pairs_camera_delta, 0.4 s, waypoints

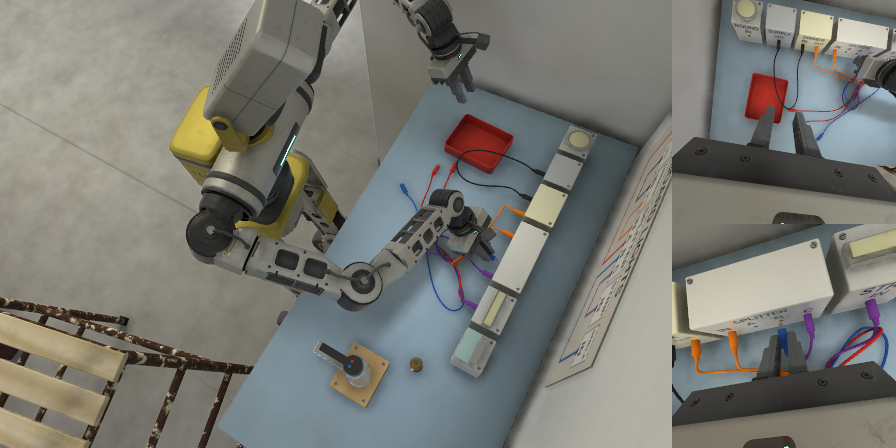R 368 72 1249, 60 57 57, -52 81 -27, 11. L 301 -306 1192, 48 58 66, -60 77 -24, 27. Base. Camera 1274, -14 -39 -91

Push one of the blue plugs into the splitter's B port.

R: position x=+5 y=+7 z=+10 rotation rx=-0.4 ry=+0.0 rz=-0.2 grip=-11 | base forward=+0 left=+0 turn_left=+0.0
